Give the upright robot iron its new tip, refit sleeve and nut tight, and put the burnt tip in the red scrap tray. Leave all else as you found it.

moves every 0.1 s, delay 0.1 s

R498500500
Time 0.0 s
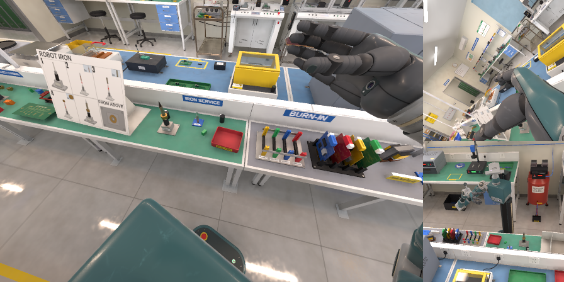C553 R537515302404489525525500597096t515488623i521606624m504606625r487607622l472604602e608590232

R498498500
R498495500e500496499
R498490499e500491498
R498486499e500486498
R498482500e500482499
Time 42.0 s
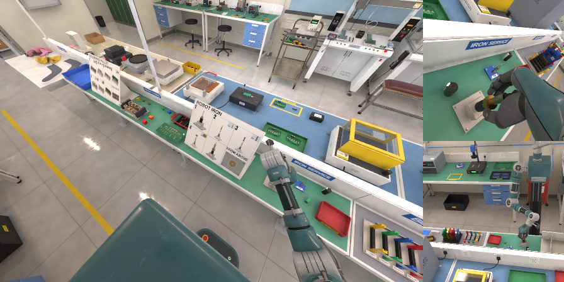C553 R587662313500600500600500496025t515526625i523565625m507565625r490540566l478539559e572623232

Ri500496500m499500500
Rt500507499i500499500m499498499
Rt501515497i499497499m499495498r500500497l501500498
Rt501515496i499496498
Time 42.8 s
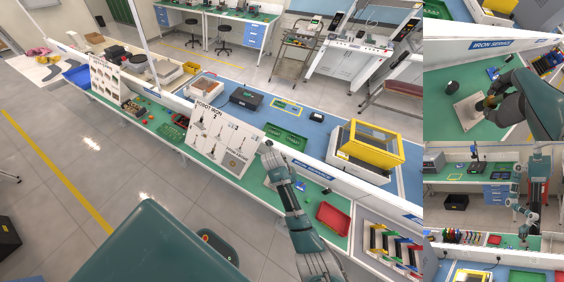C553 R587662313500600500599500515021t515528624i523564625m506564625r490540561l479540556e577622227

R499500499501445500500t500514497l500500498e543482459
R498500499501443500500t500516495r500501497l500500498
R498500500501442500500t500518495i499492498m500493497l500501498
R498500500501444500500r500501498l500501498
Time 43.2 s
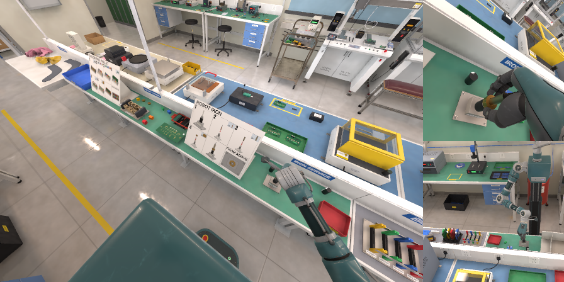C553 R587662314500600499556501583020t516529624i523564625m506563625r490541558l479540553e594613213

R498500500501448500500r500501498
R498500500500451501500l500501499
R498500499500456501500e528463507
R498500499501460501500t499517495r499501499l500501499
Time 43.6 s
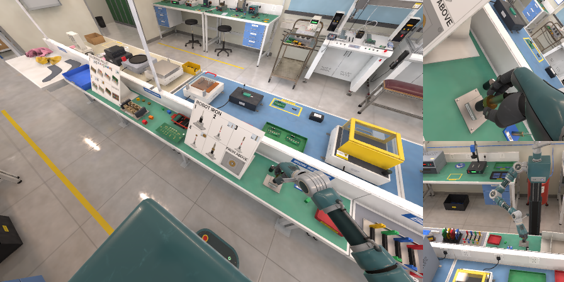C553 R587662314501600499487501599020t516529624i523564625m505564625r490541556l478541552e607598212

R499500499501462501500
R499500500500462500500
R499500500500460500500
R499500500500458500500
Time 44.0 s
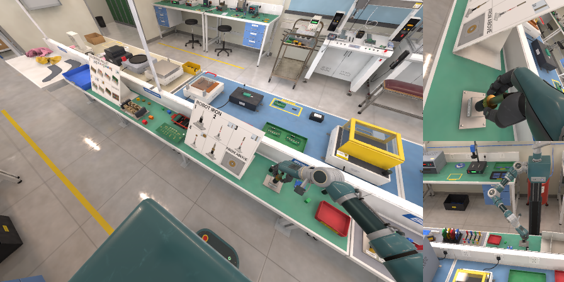C553 R587662314501600500430501571020t516529624i523564625m506564625r490542556l478542551e610592219

R499500500500452501500
R499500500500446500500
R498500500500443500500
R498500500500443500500
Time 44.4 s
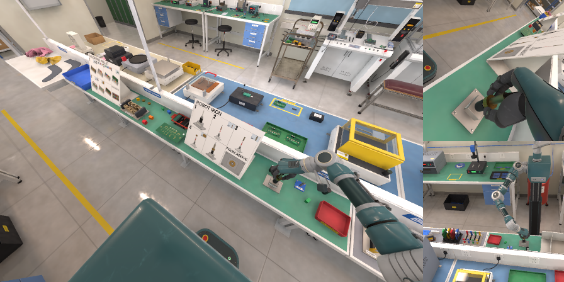C553 R587662314500600500401500512020t516529624i523564625m506564625r490542556l478542551e604592238

R498500500500443500500e476486557
R498500499500443499500
R499499499499443499500
R499499499499443499500e472488539
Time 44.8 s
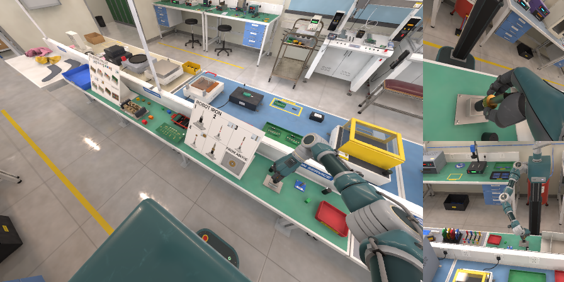C553 R587661313499600501432500427020t516529624i523564625m506564625r490542556l478542551e594587257

R499499499499443498500
R499499499500448498500
R499500499499468499500
hold
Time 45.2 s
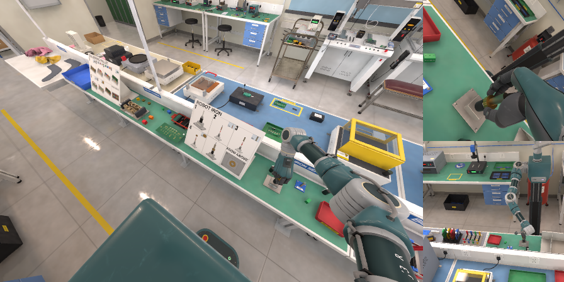C553 R587662313499600500485500401020t515529624i523564625m506564625r490542556l478542551e589583265

hold
Rt499516495r500501500
Rt500508498i500496499m500496499
R499499499500505500500t501500500i500501500m500499500r500499500
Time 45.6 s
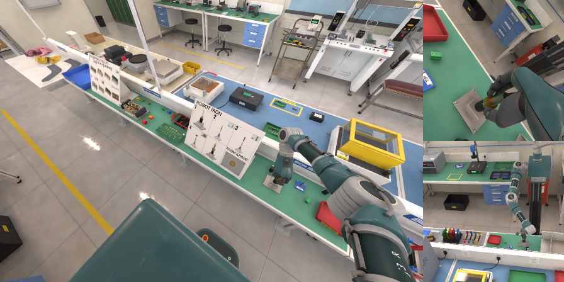C553 R587662313500600500485500401020t515529624i523564625m505564625r490543556l478542551e589583265

R499499499501525500500t501499500m500501500r500499500
R499500499501545500500t500499500i500502500m500502500e508506491
R498500499500554500500t500499500i500502500m500502500
R498500500500556500500t500497500i500504500m500503500
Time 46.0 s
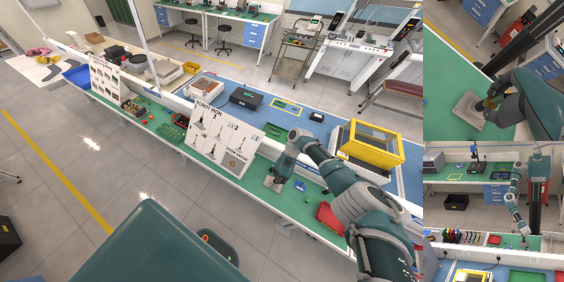C553 R587662313500600500428500431025t515526625i524567625m505567626r490542556l478542551e592586260

R498499500500556500500t500496500i500504500m500504500r500499504l500499501e525509463
R498499499500556500500l501498505
R497499499500557500500m501502500r500499507l500499504
R498499499501557500500l501498504e523508446
